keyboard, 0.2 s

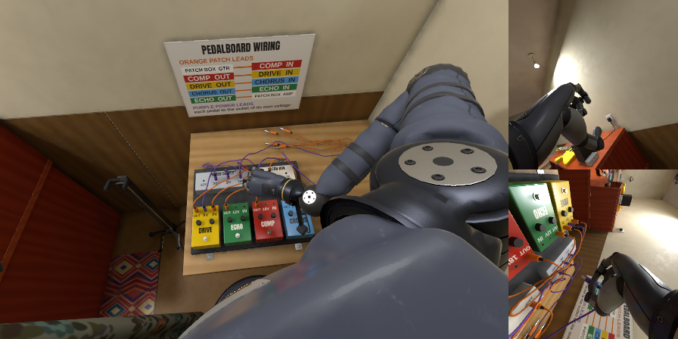R 9 587 343, -14 56 82, -99 -2 -16, 0, tips 20 36 106, 19 55 108, 7 45 62, -11 43 56, -22 42 51. L -507 303 144, -51 50 70, 30 86 -41, 33, tips 15 -13 110, 15 -80 110, 7 -43 74, -10 -40 66, -21 -39 60. Base. Head -36 58. Camera 788, 0 85 53, 100 0 0

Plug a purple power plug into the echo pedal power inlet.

R> a37 f19 s15 i5 q4 j1 thumb -1 -2 1 index 0 1 1 middle 0 0 -1 little -1 0 -1
